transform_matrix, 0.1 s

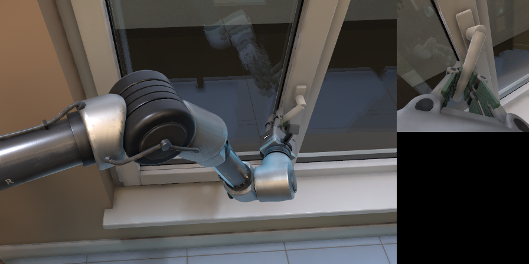R 1055 -359 704, 91 37 -20, 19 -78 -59, 16. Camera 369 -556 1434, 54 37 -75, 56 -83 0
matrix: 0.376 0.191 0.907 1.055 -0.498 -0.783 0.372 -0.359 0.781 -0.592 -0.199 0.704; gripper: 0.016

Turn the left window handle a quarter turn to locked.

matrix: 0.283 0.248 0.927 1.066 -0.360 -0.868 0.342 -0.368 0.889 -0.430 -0.156 0.695; gripper: 0.000
